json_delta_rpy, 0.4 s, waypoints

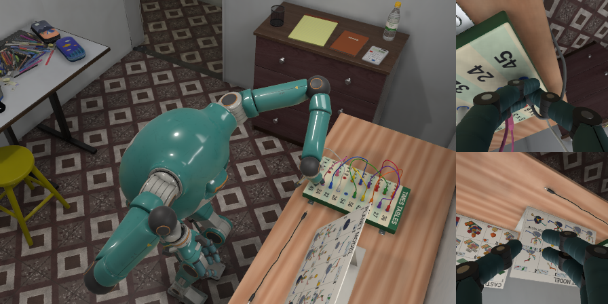R 366 -397 1079, 46 21 -86, -49 87 -4, 22, tips 0 -20 145, 12 19 146, -12 19 146. L 442 268 823, -4 56 -83, -87 39 30, 0, tips 0 5 143, 12 1 146, -12 -13 147. Base. Camera 708 -937 2193, -33 61 -72, 88 48 0

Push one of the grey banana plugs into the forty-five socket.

{"right": {"position": {"x": 0.2, "y": 0.1, "z": 0.0}, "thumb": {"thumb_x": 0.0, "thumb_y": -0.3, "thumb_z": 0.1}, "index": {"index_x": 0.0, "index_y": -0.4, "index_z": 0.2}, "middle": {"middle_x": 0.0, "middle_y": -0.7, "middle_z": -0.5}}, "left": {"position": {"x": -1.1, "y": 1.5, "z": -18.4}, "rotation": {"roll": -0.2, "pitch": 0.9, "yaw": 0.0}, "thumb": {"thumb_x": 0.0, "thumb_y": -11.0, "thumb_z": -5.6}, "index": {"index_x": 0.0, "index_y": 11.0, "index_z": -5.5}, "middle": {"middle_x": 0.0, "middle_y": 13.0, "middle_z": -4.4}}, "base": {"forward": 0.0, "left": 0.1, "turn_left": 0.0}}
